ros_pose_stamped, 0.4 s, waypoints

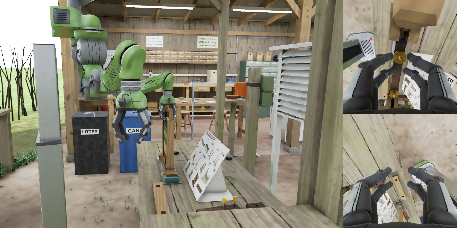R 139 -677 1137, 1 0 -100, -85 53 -1, 34, tips 19 -25 147, 18 25 147, -18 24 146, -18 -25 147. L 571 95 1028, 0 0 -100, 99 -15 0, 28, tips 19 22 147, 18 -22 147, -18 -17 145, -18 16 145. Base. Camera -75 -1495 1364, 38 91 -18, 92 -39 1
right_pose: {position: {x: 0.1395, y: -0.6767, z: 1.1372}, orientation: {x: -0.484, y: 0.875, z: 0.000, w: 0.006}}
right_gripper: {position: 0.0343}
right_thumb: {thumb_x: 0.0188, thumb_y: -0.0252, thumb_z: 0.1466}
right_index: {index_x: 0.0184, index_y: 0.0250, index_z: 0.1467}
right_middle: {middle_x: -0.0184, middle_y: 0.0244, middle_z: 0.1463}
right_ring: {ring_x: -0.0184, ring_y: -0.0248, ring_z: 0.1467}
left_pose: {position: {x: 0.5714, y: 0.0948, z: 1.0284}, orientation: {x: -0.758, y: -0.653, z: 0.000, w: 0.002}}
left_gripper: {position: 0.0279}
left_thumb: {thumb_x: 0.0186, thumb_y: 0.0220, thumb_z: 0.1465}
left_index: {index_x: 0.0184, index_y: -0.0219, index_z: 0.1468}
left_middle: {middle_x: -0.0184, middle_y: -0.0170, middle_z: 0.1454}
left_ring: {ring_x: -0.0184, ring_y: 0.0159, ring_z: 0.1452}
base: {forward: 0.0000, left: 0.0000, turn_left: 0.000}

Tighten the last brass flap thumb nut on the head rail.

right_pose: {position: {x: 0.1396, y: -0.6764, z: 1.1374}, orientation: {x: -0.484, y: 0.875, z: 0.000, w: 0.006}}
right_index: {index_x: 0.0184, index_y: 0.0255, index_z: 0.1465}
right_middle: {middle_x: -0.0184, middle_y: 0.0247, middle_z: 0.1464}
right_ring: {ring_x: -0.0184, ring_y: -0.0243, ring_z: 0.1468}
left_pose: {position: {x: 0.5815, y: 0.0964, z: 1.0289}, orientation: {x: -0.524, y: -0.852, z: -0.001, w: -0.002}}
left_gripper: {position: 0.0329}
left_thumb: {thumb_x: 0.0186, thumb_y: 0.0248, thumb_z: 0.1464}
left_index: {index_x: 0.0184, index_y: -0.0253, index_z: 0.1467}
left_middle: {middle_x: -0.0184, middle_y: -0.0232, middle_z: 0.1463}
left_ring: {ring_x: -0.0184, ring_y: 0.0231, ring_z: 0.1461}
